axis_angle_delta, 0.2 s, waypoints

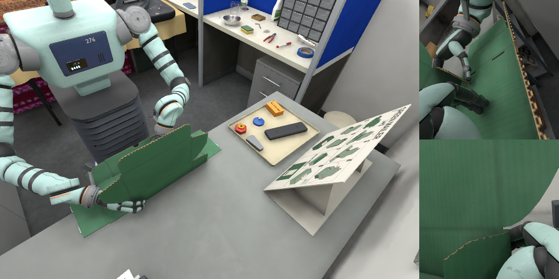R 601 -106 850, 14 84 -52, 96 0 26, 54, tips 12 6 105, 17 73 105, 3 72 105. L 508 17 833, 2 -2 -100, -43 90 -3, 81, tips 13 8 103, 18 -89 104, 3 -89 105. Base. Camera 969 -150 1484, -49 44 -75, 65 76 3

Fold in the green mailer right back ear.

right position: -0.1 0.4 -0.5; rotation: -0.41 -0.80 0.44 3.4; gripper: 5.4; thumb: 0.0 0.0 0.0; index: 0.0 -0.1 0.0; middle: 0.0 0.0 0.0
left position: 0.1 0.1 -1.0; rotation: 0.72 0.65 0.25 1.5; thumb: 0.1 -0.2 0.1; index: 0.0 0.0 0.0; middle: -0.2 -0.1 0.1
base: 0.0 0.0 0.0
